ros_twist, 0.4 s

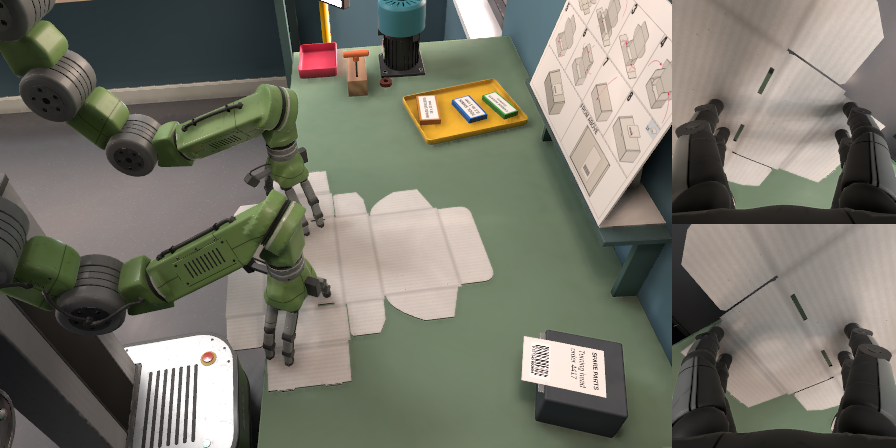R 457 -196 834, 1 -1 -100, 54 84 0, 126, tips 18 -75 146, 18 76 146, -18 75 146, -18 -74 146. L 473 98 834, 1 1 -100, -45 89 1, 126, tips 18 74 147, 18 -76 146, -18 -75 146, -18 73 147. Base. Camera 505 -746 1633, 5 69 -72, 99 -15 -8

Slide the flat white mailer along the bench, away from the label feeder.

right_twist: {linear: {x: -0.068, y: 0.084, z: 0.000}, angular: {x: -0.02, y: 0.00, z: -0.17}}
right_gripper: {position: 0.120}
right_thumb: {thumb_x: 0.000, thumb_y: 0.000, thumb_z: 0.000}
right_index: {index_x: 0.000, index_y: -0.005, index_z: 0.001}
right_middle: {middle_x: 0.000, middle_y: -0.004, middle_z: 0.001}
right_ring: {ring_x: 0.000, ring_y: 0.000, ring_z: 0.000}
left_twist: {linear: {x: -0.019, y: 0.079, z: 0.000}, angular: {x: -0.01, y: 0.00, z: -0.17}}
left_gripper: {position: 0.119}
left_thumb: {thumb_x: 0.000, thumb_y: 0.000, thumb_z: 0.000}
left_index: {index_x: 0.000, index_y: 0.003, index_z: 0.002}
left_middle: {middle_x: 0.000, middle_y: 0.003, middle_z: 0.000}
left_ring: {ring_x: 0.000, ring_y: 0.000, ring_z: 0.000}
cmd_vel: {linear: {x: 0.000, y: 0.000}, angular: {z: 0.000}}
